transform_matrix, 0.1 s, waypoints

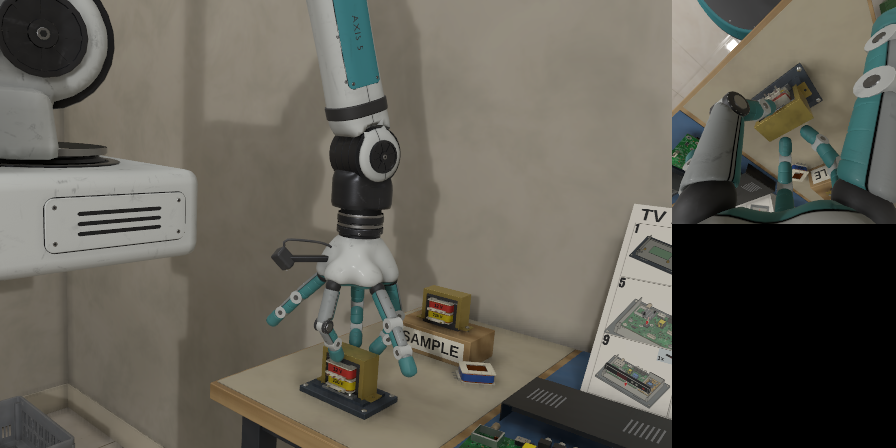R 425 -83 72, 0 0 -100, 100 4 0, 46, tips 0 -29 146, 112 -37 129, 16 28 148, -17 27 148, -112 -36 129. Base. Camera -153 -565 360, 73 66 -17, 68 -73 6
matrix: -0.038 0.999 0.000 0.425 0.999 0.038 0.000 -0.083 0.000 0.000 -1.000 0.072; gripper: 0.046; thumb: 0.000 -0.029 0.146; index: 0.112 -0.037 0.129; middle: 0.016 0.028 0.148; ring: -0.017 0.027 0.148; little: -0.112 -0.036 0.129
base: 0.000 0.000 0.000

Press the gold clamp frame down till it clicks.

matrix: -0.039 0.999 -0.002 0.425 0.999 0.039 0.000 -0.083 0.000 -0.002 -1.000 0.068; gripper: 0.044; thumb: 0.000 -0.030 0.146; index: 0.112 -0.037 0.130; middle: 0.017 0.025 0.147; ring: -0.017 0.024 0.147
base: 0.000 0.001 0.000
